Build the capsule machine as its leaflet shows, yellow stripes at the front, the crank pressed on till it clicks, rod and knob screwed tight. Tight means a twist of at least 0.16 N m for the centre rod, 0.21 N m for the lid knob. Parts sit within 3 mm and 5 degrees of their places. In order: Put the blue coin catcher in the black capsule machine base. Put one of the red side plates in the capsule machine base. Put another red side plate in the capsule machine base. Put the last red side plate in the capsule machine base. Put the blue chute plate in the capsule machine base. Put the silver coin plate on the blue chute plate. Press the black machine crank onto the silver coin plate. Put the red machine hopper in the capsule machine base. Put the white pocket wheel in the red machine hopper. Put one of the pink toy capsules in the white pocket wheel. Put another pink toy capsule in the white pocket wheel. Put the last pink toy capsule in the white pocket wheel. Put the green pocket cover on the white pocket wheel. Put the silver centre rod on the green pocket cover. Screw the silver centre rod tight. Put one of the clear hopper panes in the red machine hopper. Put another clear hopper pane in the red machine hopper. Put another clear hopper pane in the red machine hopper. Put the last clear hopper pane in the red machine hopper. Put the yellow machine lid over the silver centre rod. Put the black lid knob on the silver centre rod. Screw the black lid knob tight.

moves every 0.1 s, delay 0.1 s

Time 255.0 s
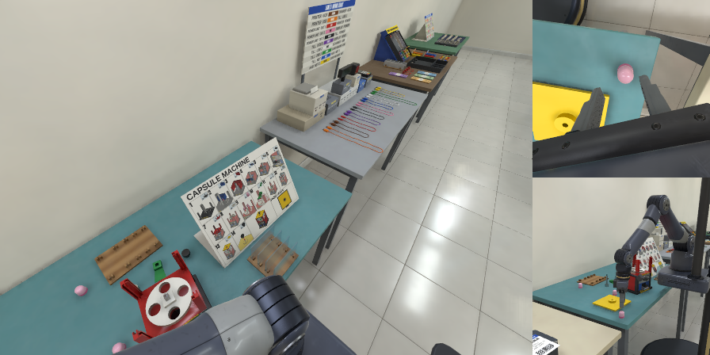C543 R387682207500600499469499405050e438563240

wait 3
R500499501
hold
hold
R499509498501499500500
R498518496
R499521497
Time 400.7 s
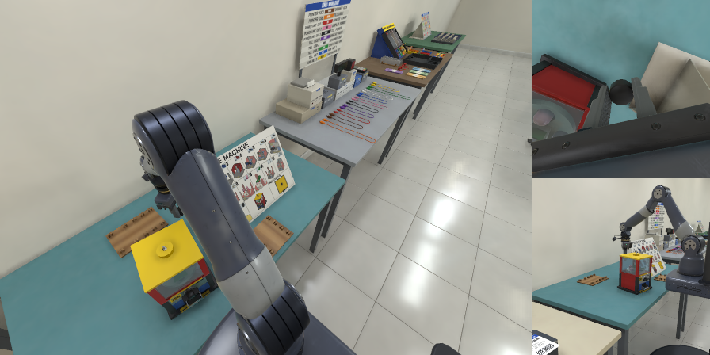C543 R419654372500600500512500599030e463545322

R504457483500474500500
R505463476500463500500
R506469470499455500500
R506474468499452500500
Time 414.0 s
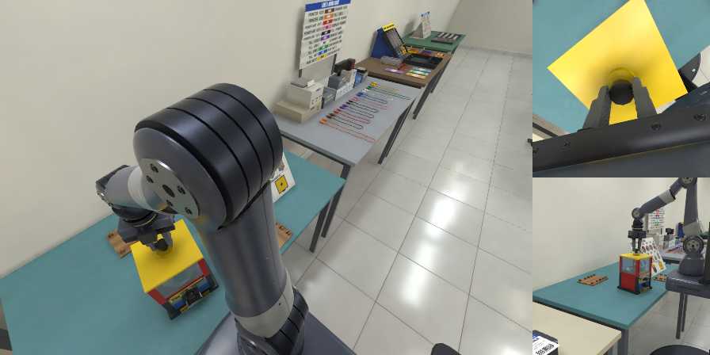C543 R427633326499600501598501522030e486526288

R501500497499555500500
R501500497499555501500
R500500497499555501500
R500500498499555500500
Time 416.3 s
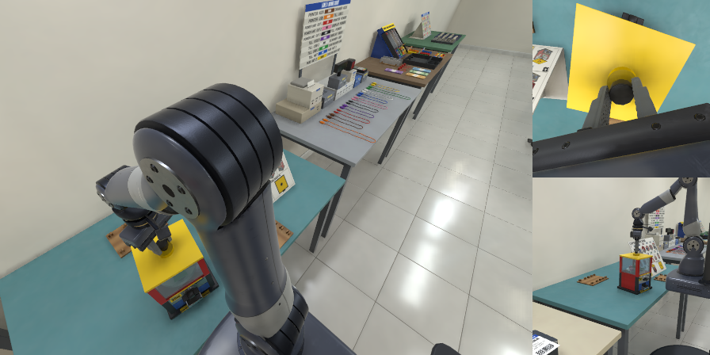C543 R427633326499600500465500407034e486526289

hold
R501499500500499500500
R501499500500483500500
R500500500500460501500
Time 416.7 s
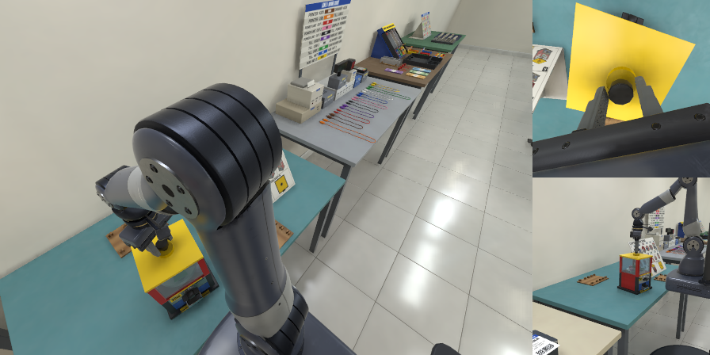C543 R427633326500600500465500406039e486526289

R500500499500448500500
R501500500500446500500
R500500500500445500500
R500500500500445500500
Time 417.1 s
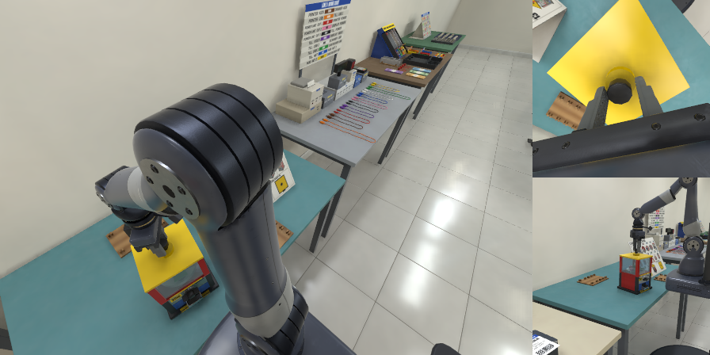C543 R427633326499600500534501406039e487526289

R501499500500445500500
R501499500500445500500
R501500500500446500500
R500500500500446500500
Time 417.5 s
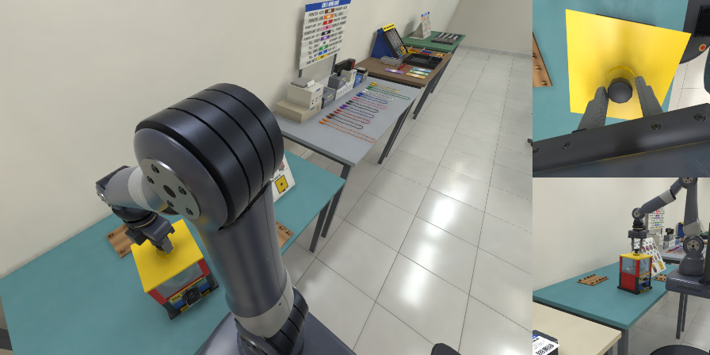C543 R427633325499600500593501463039e487526288

R501500501500446500500
R501500501500445500500
R501500500500446500500
R500499500500445500500
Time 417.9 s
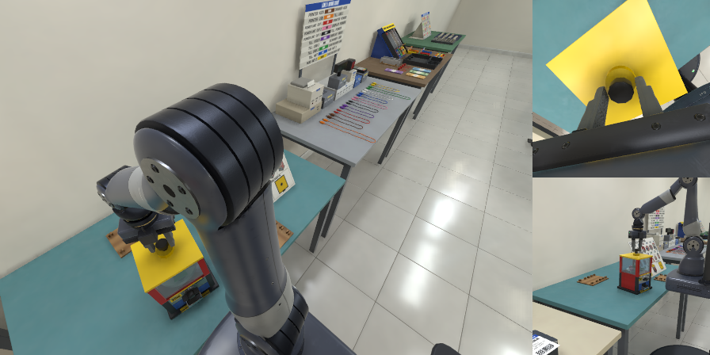C543 R427633326499600500590501543039e487526289

R500499500500445500500
R501500500500446500500
R501500500501445500500
R501500500501445500500
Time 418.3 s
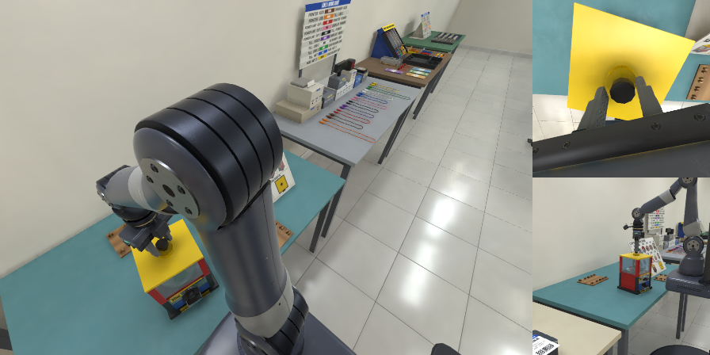C543 R427633325499600499528501596039e486526289

R501500500500445500500
R500500500500446500500
R500499501500446500500
R501499501500445500500
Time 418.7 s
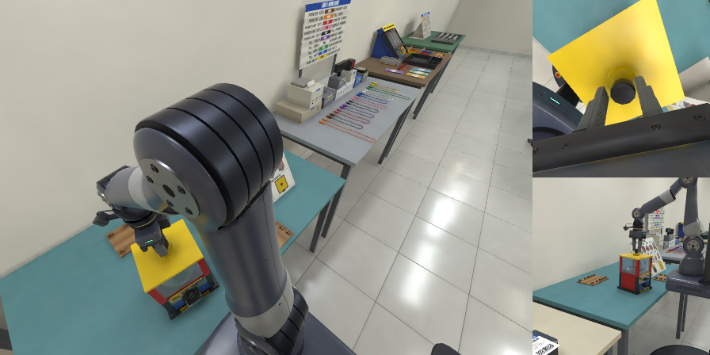C543 R427633325499600500457500590039e486526289

R501500500500445500500
R501500500501446500500
R501500500501445500500
R500500500500445500500
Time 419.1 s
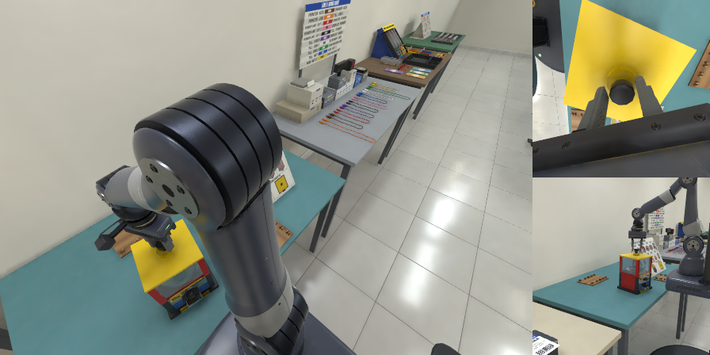C543 R427633325499600500404499528039e486526289

R500499500500445500500
R501499500500446500500
R501500500500462500500
R501500500500485500500
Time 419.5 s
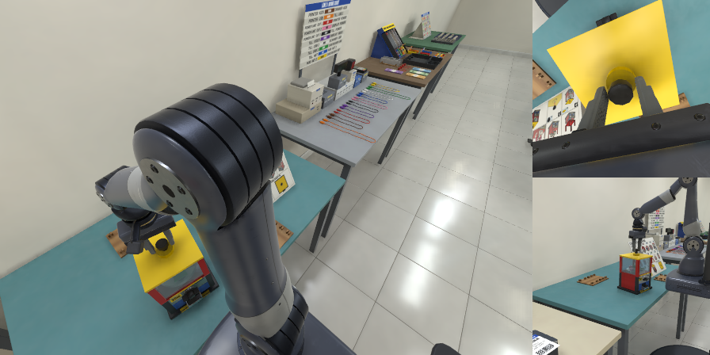C543 R427633325499600500415499447039e486526289

hold
R500500500500500500485
hold
hold
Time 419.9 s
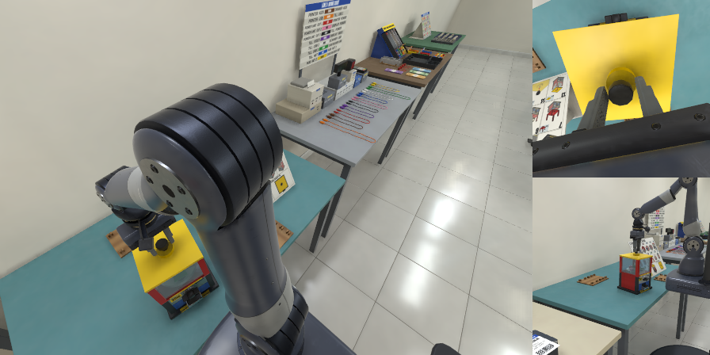C543 R427633325499600500430500429039e486526289

R500499500
hold
R500499500500517501500
R500499500500539501492
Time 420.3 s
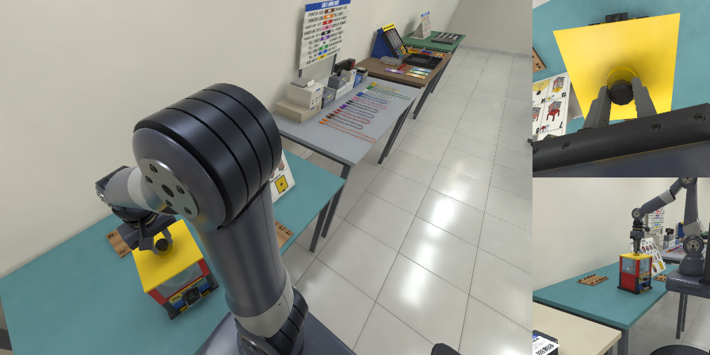C543 R427633326500600500430500429030e486526289

R500499500500552500500
R500499500500555500500
R500499500500554501500
R501499500500555501500
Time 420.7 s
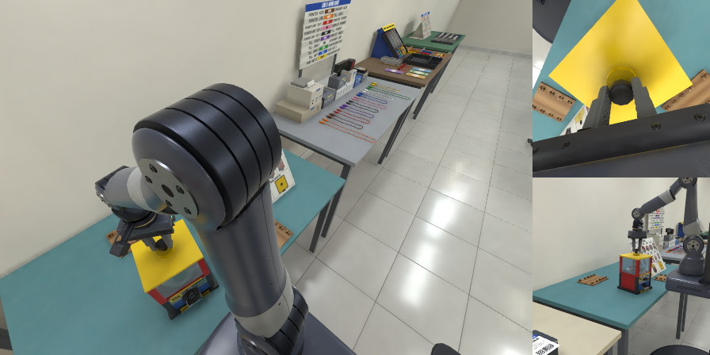C543 R427633326500600500400500491030e486526289

R501499500500555501500
R501499500500554501500
R501499500500555501500
R501499500500555501500
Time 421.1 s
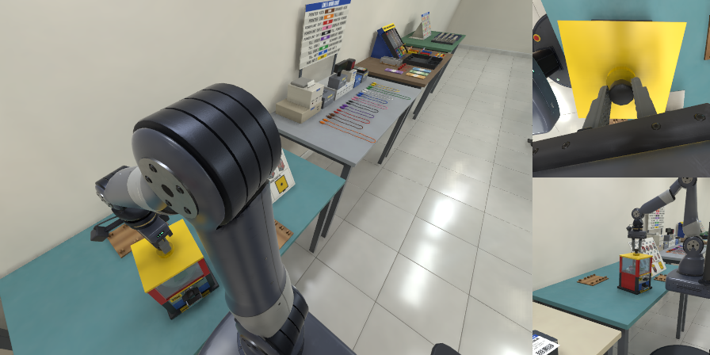C543 R427634326499600500426500568030e486526289

R502499499500554500500
R502499499500554500500
R502499499500555500500
R502499499500556500500
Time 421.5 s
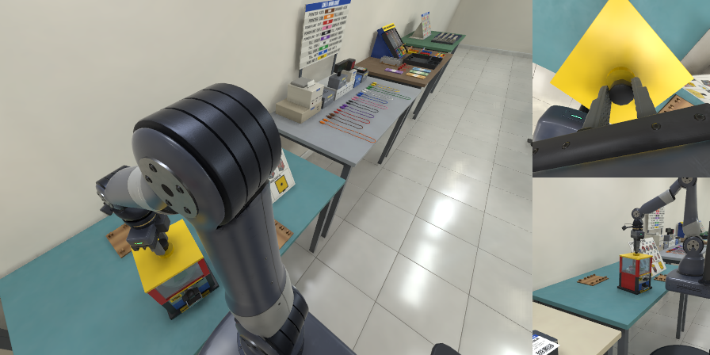C543 R427634326499600500500500600030e486526289

R502499498500554500500
R502499498500554500500
R502499498499555500500
R502499498499555500500
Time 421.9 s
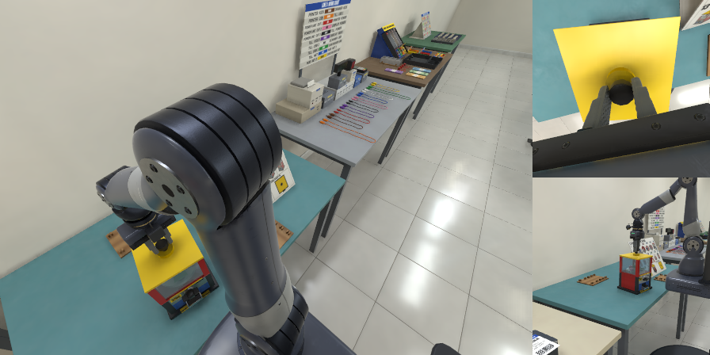C543 R427634326499600501575501566030e486526288

R501499498499555500500
R501499497499554500500
R501499497499555500500
R501499497499555500500
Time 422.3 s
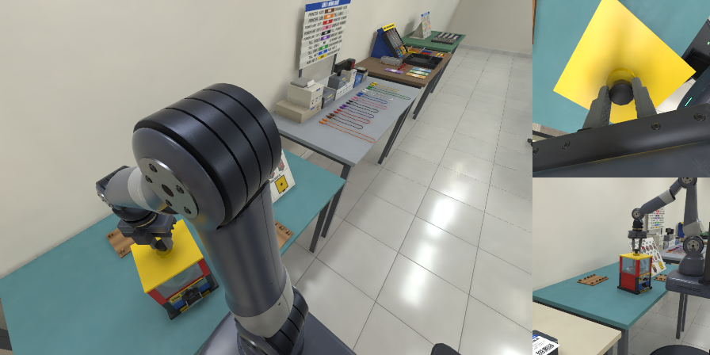C543 R427634326499600501599501489030e486526289

R500499497499555501500
R500499498499555501500
R500499498499555501500
R500499498500555501500
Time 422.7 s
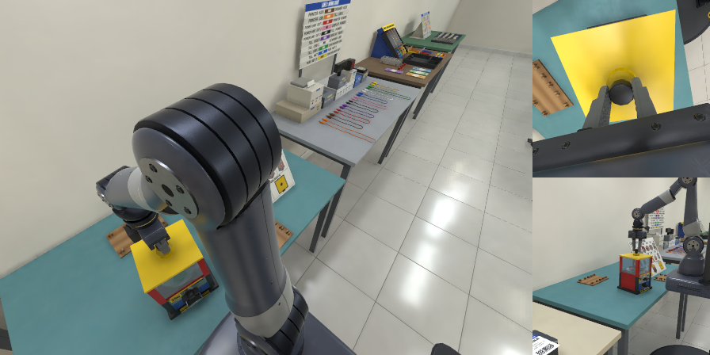C543 R427634326499600500558501419030e486526289

R500499498500555500500
R499499498499555500500
R499499499500538501500
R500499499500516501500
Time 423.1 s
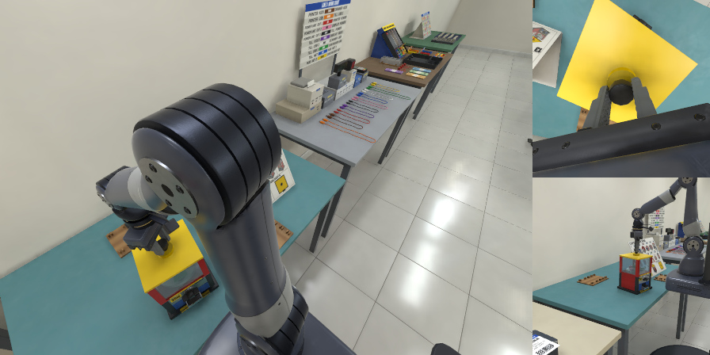C543 R427634326500600500479500402030e486526289

hold
hold
R499499499500500500514
R499499499500500500509
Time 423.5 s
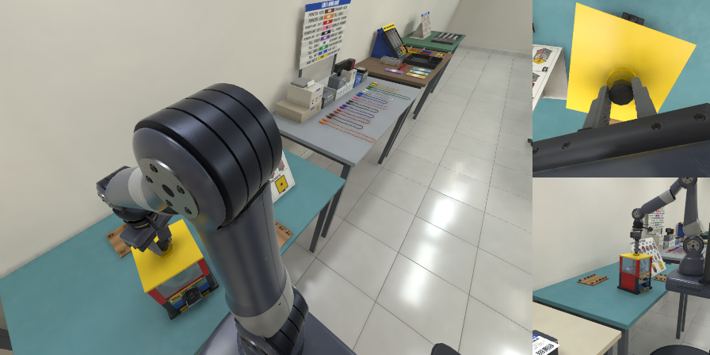C543 R427634326499600500465500406030e486526289

hold
hold
R501500500499492500500
R501500500499472500500
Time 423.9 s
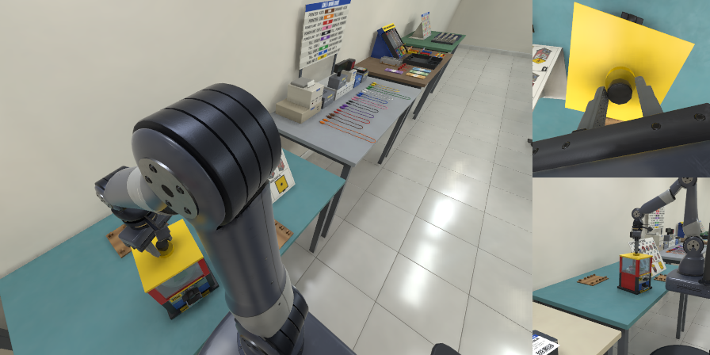C543 R427634326499600500465500406039e486526289

R501500500500454501500
R501500500500447501500
R501499500500445500500
R501499501500445500500
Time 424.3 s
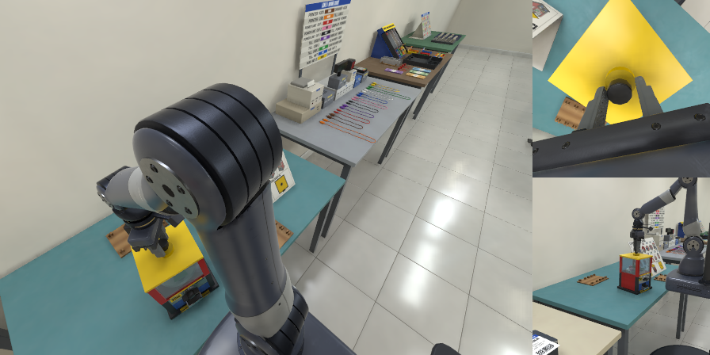C543 R427634325499600500523500403039e486526289

R501500501500445500500
R500500500500445500500
R500500500500444500500
R501500500500445500500
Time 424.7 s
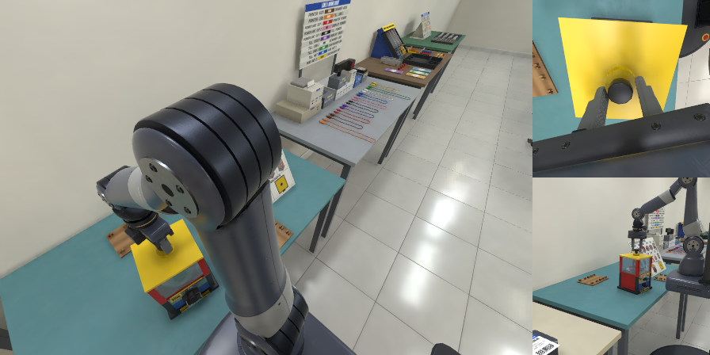C543 R427634325499600500588501453039e486526289

R501500500500445500500
R501499500500446500500
R500499500500445500500
R500500500500446500500
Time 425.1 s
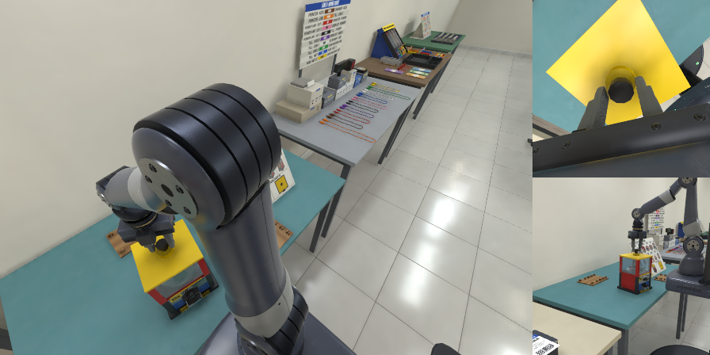C543 R427634325499600500597501524039e486526289

R501500500500445500500
R501500500500445500500
R501499500500445500500
R501499500500444500500
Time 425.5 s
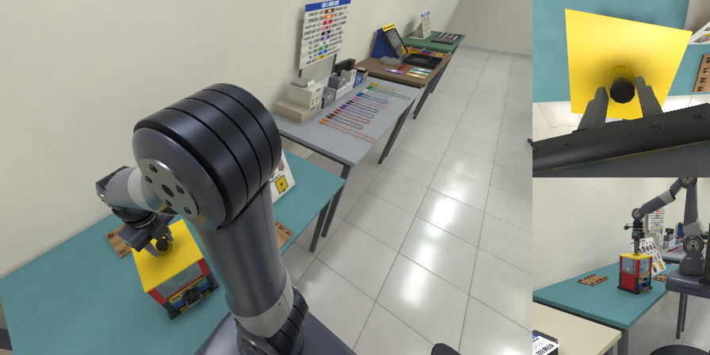C543 R427634325499600500539500592039e486526289

R500500501500445500500
R500500501500445500500
R501500500500446500500
R501499500500445500500
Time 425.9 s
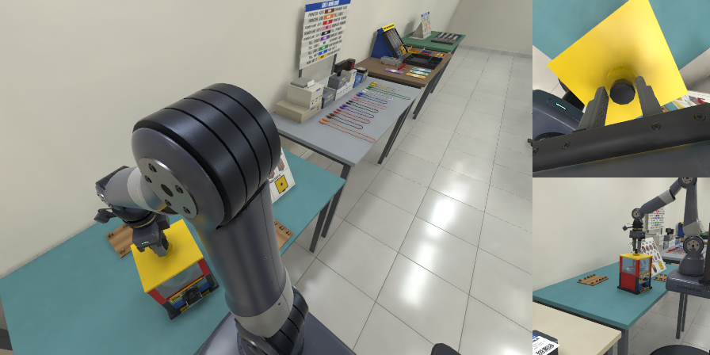C543 R427634326499600500457500590039e486526289

R501499500500445500500
R500500500500445500500
R501500500500446500500
R501500500500446501500
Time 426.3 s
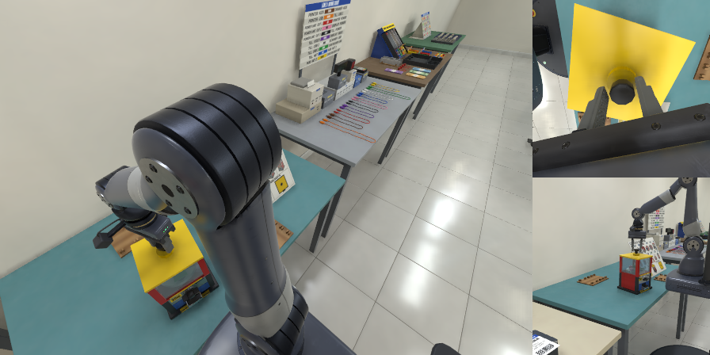C543 R427634325499600500404500527039e486526289

R501500500500444501500
R500499501500445500500
R500499501500452500500
R501500500500474500500
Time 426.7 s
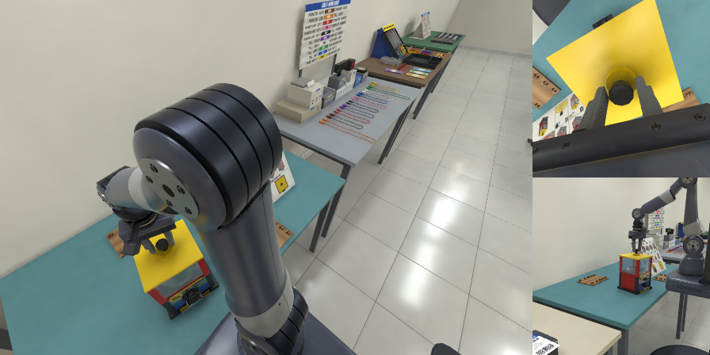C543 R427634326499600500415499447039e486526289

R501500500500492500500
hold
R501500500500500500485
R501500500
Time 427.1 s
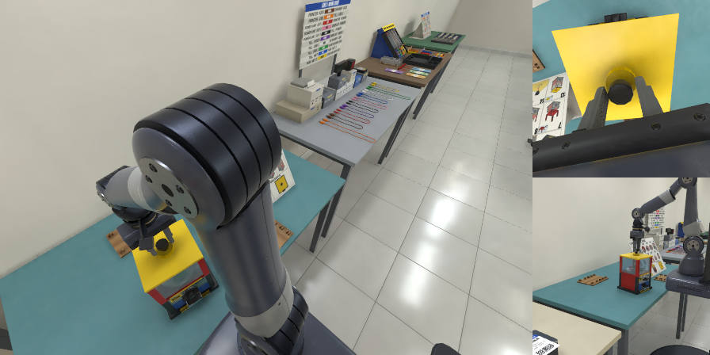C543 R427634325499600500430499428039e486526289

hold
hold
hold
hold
hold
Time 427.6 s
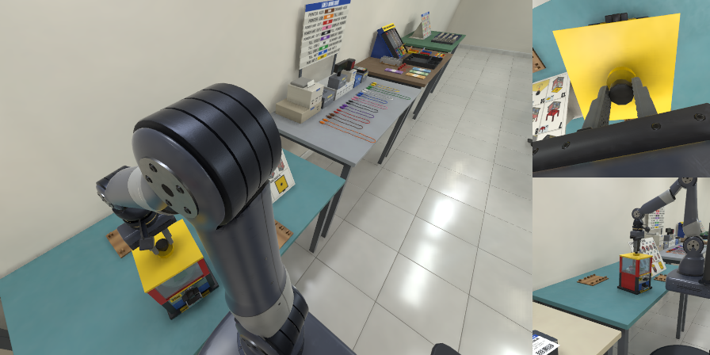C543 R427634326499600500430499428030e486526289

hold
R500499500500507500492
R500500500500528500500
R500500500500547501500
R500500500500553500500
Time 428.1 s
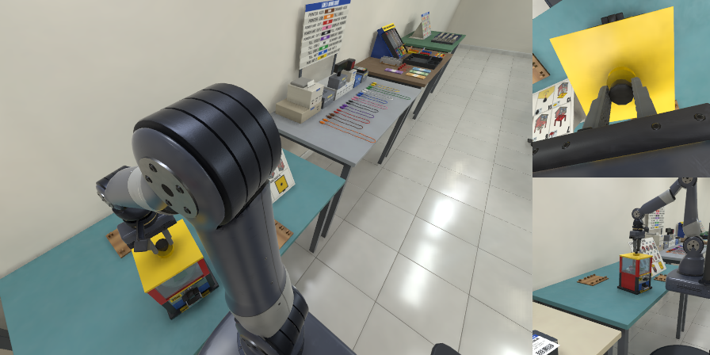C543 R427634326499600500423499436030e486526289

R500500500500555500500
R500500500500555500500
R501500500500555500500
R501500500500555500500
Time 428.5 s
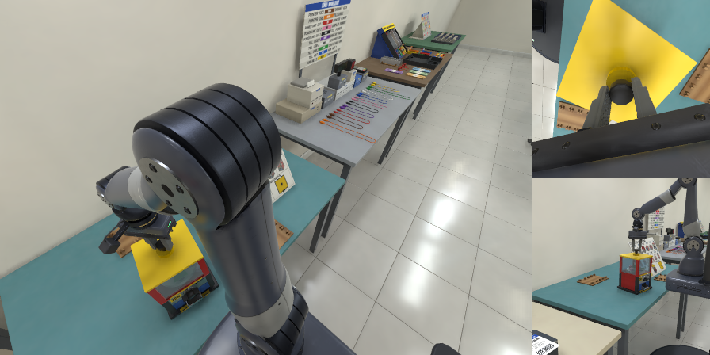C543 R427634326499600500402499522030e486526289

R501500500500555500500
R501500500500555500500
R501500499500555500500
R502500499500555500500
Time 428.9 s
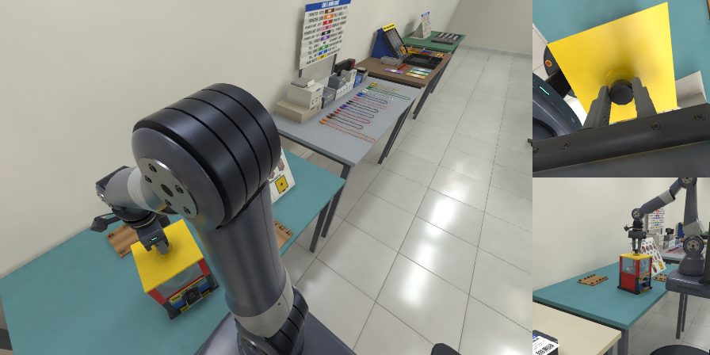C543 R427634326499600500442499581030e486526289

R502500499500555500500
R502500499500555500500
R502500499500555500500
R502500498500554500500
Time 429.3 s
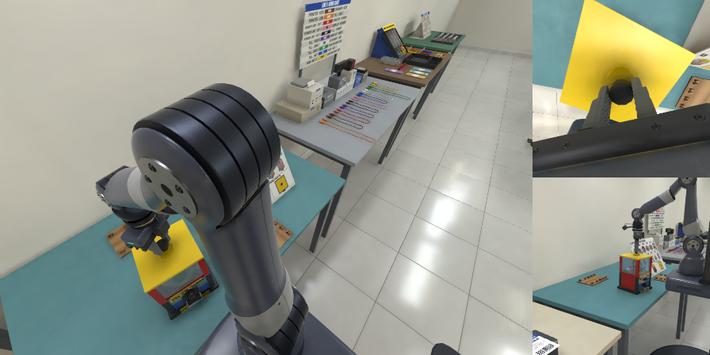C543 R427634326499600500522500597030e486526289

R502500498500555500500
R502500498499554500500
R501500498499554500500
R501500498499555500500
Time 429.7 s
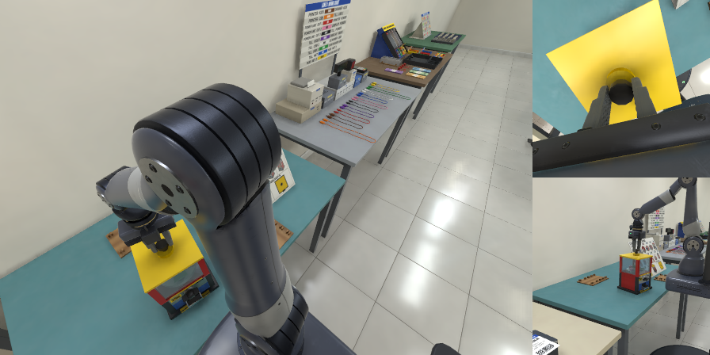C543 R427634326499600501587501549030e486526289

R501500497499554500500
R501500497499555501500
R501500497499555501500
R500500498499555501500
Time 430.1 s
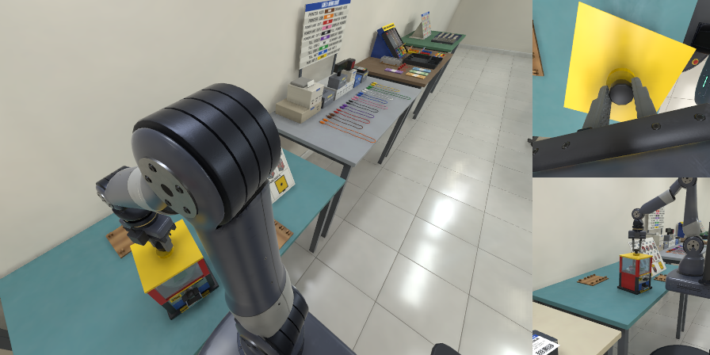C543 R427634326499600500591501459030e486526289

R500500498499556501500
R500500498500556500500
R500500498500555500500
R500500498500555501500
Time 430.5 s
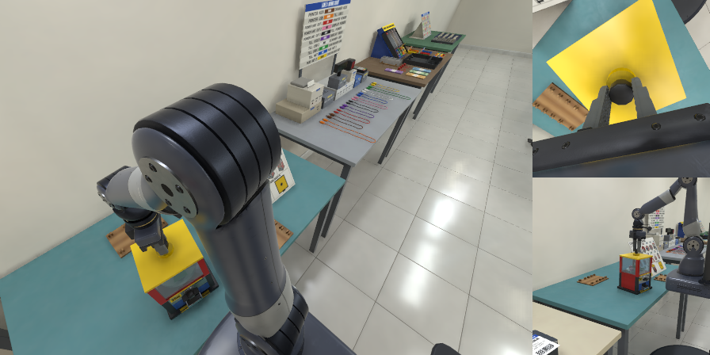C543 R427634326500600500530500405030e486526289

R499499498500548501500
R499499499500527500500
hold
hold
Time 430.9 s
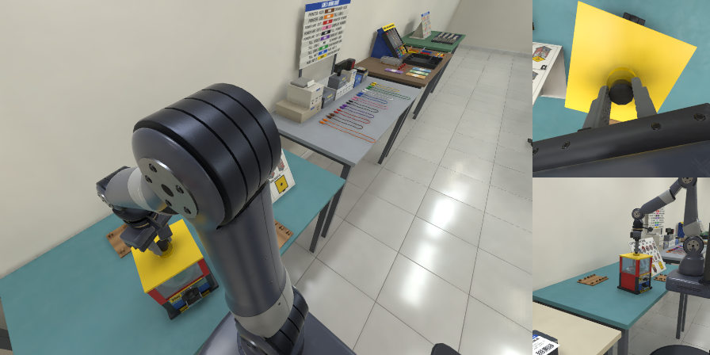C543 R427634326499600500468500405030e486526289

R500500500500500500500
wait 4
R500500500500500500500
hold
hold
hold
R500500500500500500515
R500500500500500500509
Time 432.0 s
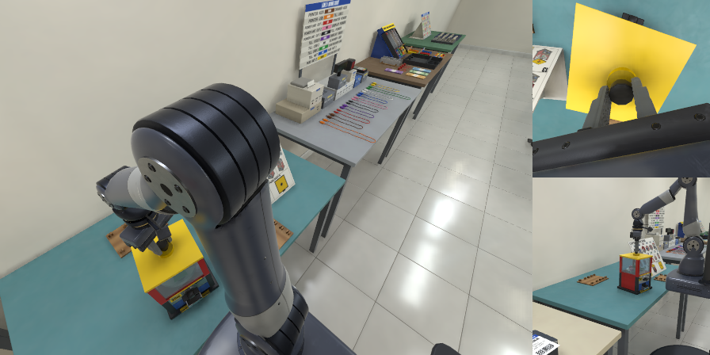C543 R427634326500600500465500406030e486526289

hold
hold
R501499500500491501500
R501499500500471501500
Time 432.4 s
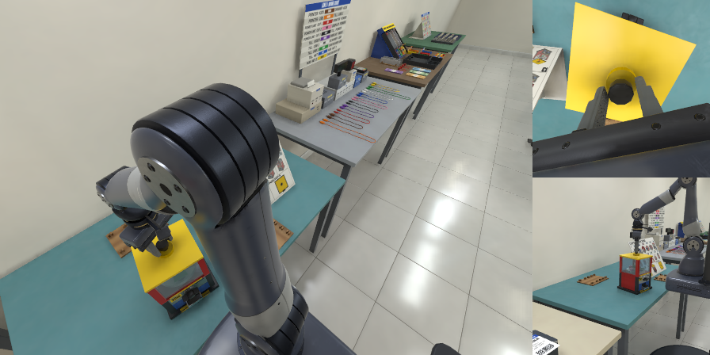C543 R427634326500600500467500406039e486526289

R500499499500455500500
R500500499500449500500
R501500500500448500500
R501500501500448500500
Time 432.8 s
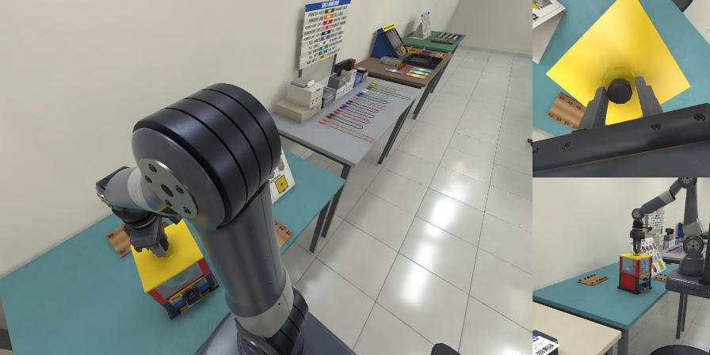C543 R427634325499600500532500405039e486526289

R500500500500447500500
R500500500500447500500
R501499500500448500500
R501499500500449500500
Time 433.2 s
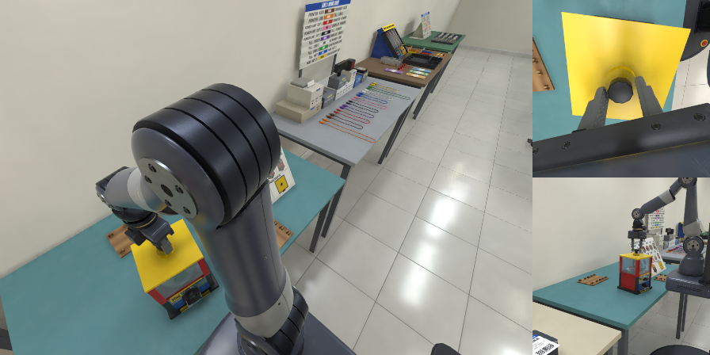C543 R427634325499600500590501457039e486526289

R501500500500448500500
R501500500500448500500
R501500500500448500500
R500499501500449500500
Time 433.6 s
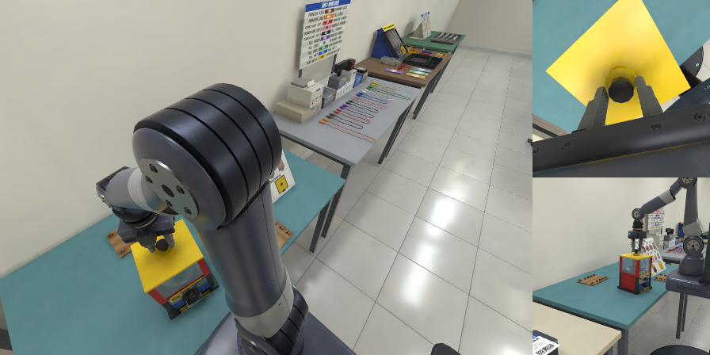C543 R427634325499600500594501535039e486526289

R500499501500448500500
R501500500500448500500
R501500500500448500500
R501500500500448500500
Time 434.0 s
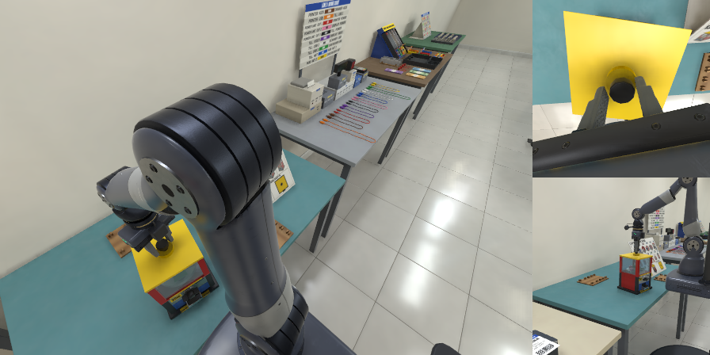C543 R427634325499600500550501587039e486526289

R501500500500447500500
R501500500500448500500
R500499500500447500500
R500499501501448500500
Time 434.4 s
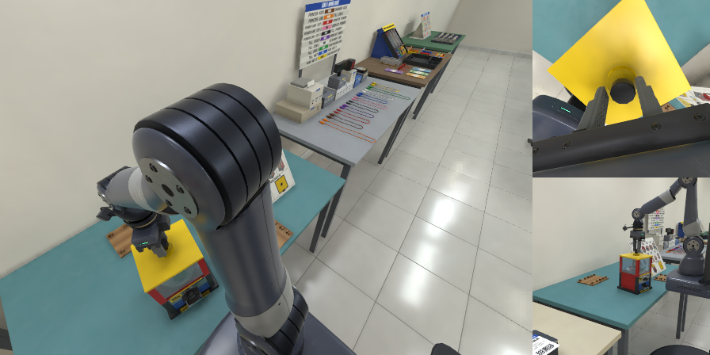C543 R427634325499600500464500593039e486526289

R501500500501456500500
R501500500500476500500
hold
hold
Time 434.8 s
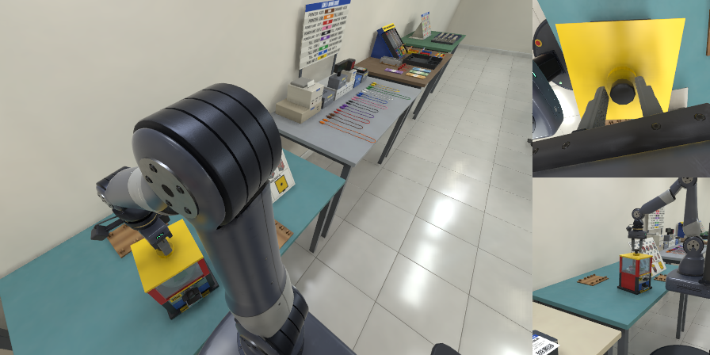C543 R427634326499600500423499563039e486526289

R501500500500500500485
hold
hold
hold
R501499499500509500500
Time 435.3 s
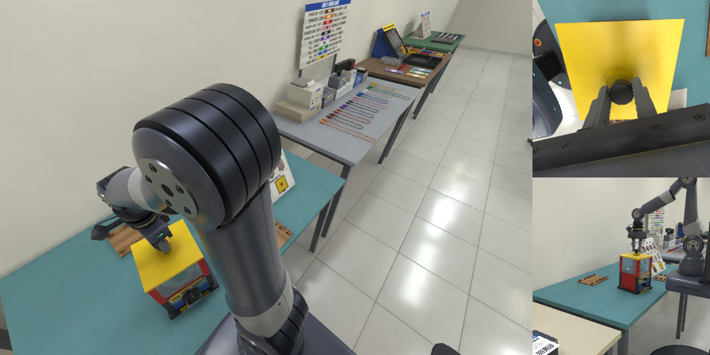C543 R427634326499600500423499563030e486526289

R501499499500529500492
R501499499500545500500
R501499499499551500500
R502499499499552500500
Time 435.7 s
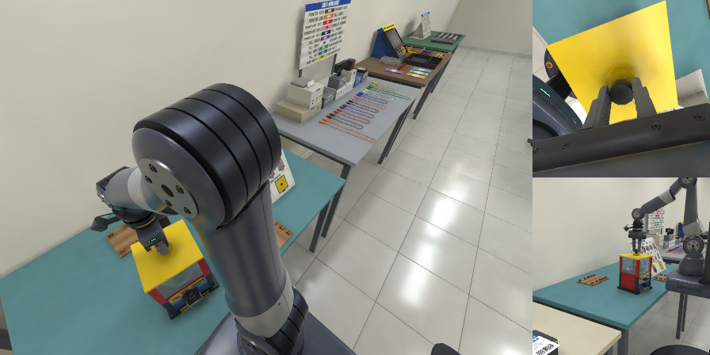C543 R427634326499600500444499583030e486526289

R502499499500553500500
R502499499500552500500
R502500499499553500500
R502500498499553500500
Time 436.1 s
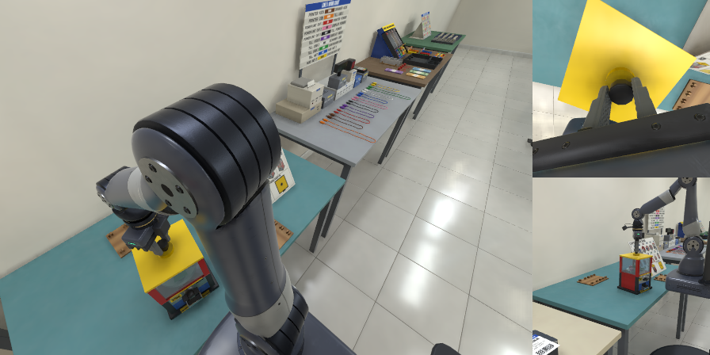C543 R427634326499600500528500596030e486526289

R501500498500552500500
R501500498499553500500
R501500498499554500500
R501500498499553500500
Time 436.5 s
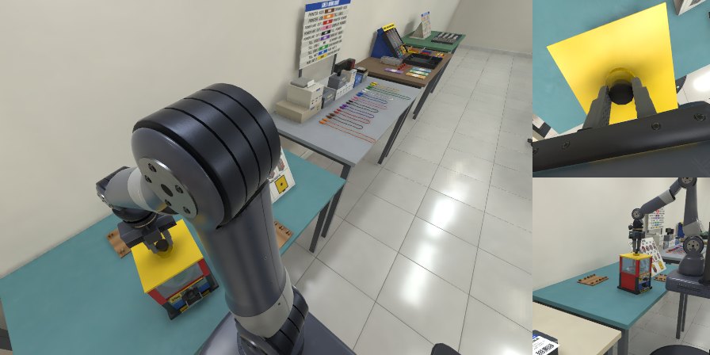C543 R427634326499600501587501548030e486526289

R501500498499552500500
R501500498499553501500
R501500498500554501500
R500500498500545500500
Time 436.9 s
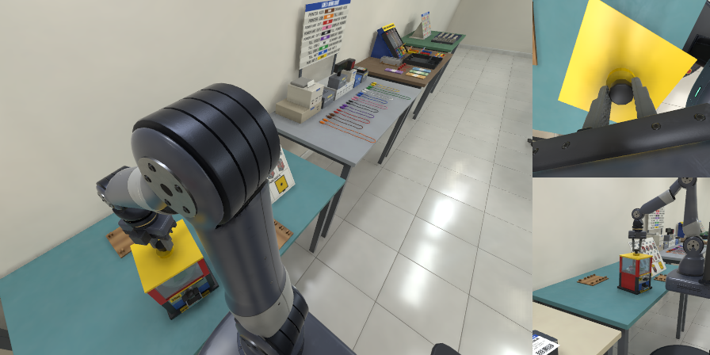C543 R427634326499600500598501482030e486526289

R500500498499525500500
hold
hold
R501500500500500500500
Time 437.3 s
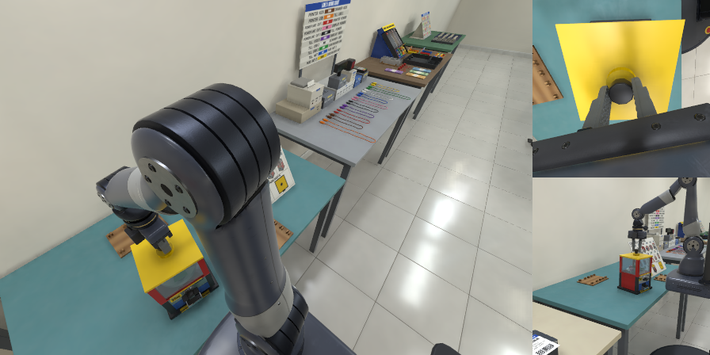C543 R427634326499600500577501437030e486526289

hold
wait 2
R500500500500500500514
R500500500500500500511
hold
